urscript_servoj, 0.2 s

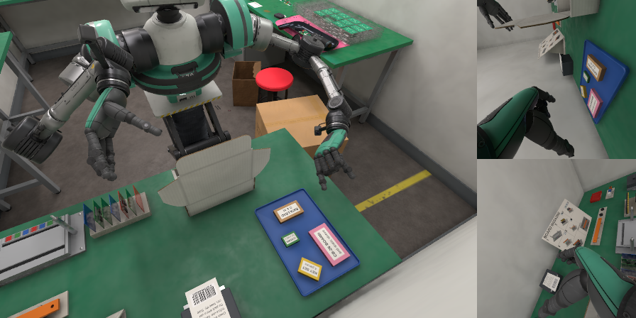R joints 64 55 -31 143 31 -113 152, 483 -220 364, 86 34 -38, 25 -93 -26, 96, tips 15 -12 123, 21 106 124, 4 106 125, -13 107 122, -28 104 102. L joints 48 63 -46 97 119 -24 -117, 633 230 145, 88 -10 -46, 2 98 -18, 65, tips 15 8 124, 15 -100 126, 6 -44 74, -10 -40 66, -22 -39 59. Torso joints 230. Base. Camera 839 -169 692, -57 28 -77, 46 89 -3
servoj([1.1180, 0.9564, -0.5370, 2.4935, 0.5419, -1.9704, 2.6510]) # right
rq_move(0) # right
set_thumb([0.015, -0.012, 0.123]) # right
set_index([0.021, 0.106, 0.124]) # right
set_middle([0.004, 0.106, 0.125]) # right
set_ring([-0.013, 0.107, 0.122]) # right
set_little([-0.028, 0.104, 0.102]) # right
servoj([0.8301, 1.0998, -0.7982, 1.6946, 2.0812, -0.4148, -2.0366]) # left
rq_move(82) # left
set_thumb([0.015, 0.008, 0.124]) # left
set_index([0.015, -0.100, 0.126]) # left
set_middle([0.006, -0.044, 0.074]) # left
set_ring([-0.010, -0.040, 0.066]) # left
set_little([-0.022, -0.039, 0.059]) # left
set_torso([0.230])
set_base([0.000, 0.000, 0.0000])

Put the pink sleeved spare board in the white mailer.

servoj([1.1160, 0.9580, -0.5353, 2.4936, 0.5429, -1.9676, 2.6508]) # right
servoj([1.0432, 0.9482, -0.9819, 1.5124, 1.8711, -0.5087, -1.7912]) # left
rq_move(115) # left
set_thumb([0.015, 0.005, 0.124]) # left
set_index([0.015, -0.098, 0.126]) # left
set_middle([0.006, -0.043, 0.074]) # left
set_ring([-0.010, -0.041, 0.066]) # left
set_little([-0.021, -0.039, 0.059]) # left
set_base([0.000, 0.000, -0.0004])
